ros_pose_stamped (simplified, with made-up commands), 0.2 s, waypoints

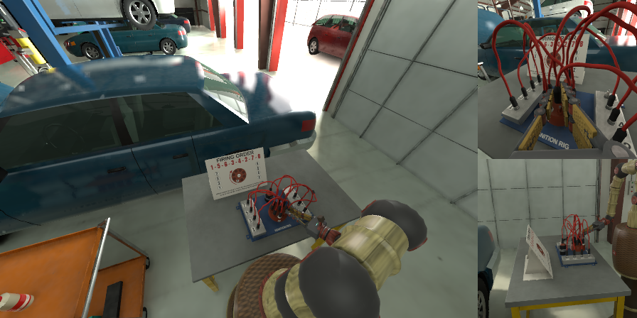R 354 -248 166, 88 36 -30, 38 -93 -2, 17. Base. Camera 50 161 1014, 66 -22 -71, -32 -95 0
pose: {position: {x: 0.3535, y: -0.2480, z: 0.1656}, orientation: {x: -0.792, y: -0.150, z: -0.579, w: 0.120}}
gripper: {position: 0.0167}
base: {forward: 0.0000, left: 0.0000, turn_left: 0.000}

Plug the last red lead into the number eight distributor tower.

pose: {position: {x: 0.3622, y: -0.2451, z: 0.1641}, orientation: {x: -0.792, y: -0.148, z: -0.581, w: 0.118}}
gripper: {position: 0.0000}
base: {forward: 0.0000, left: 0.0001, turn_left: 0.000}
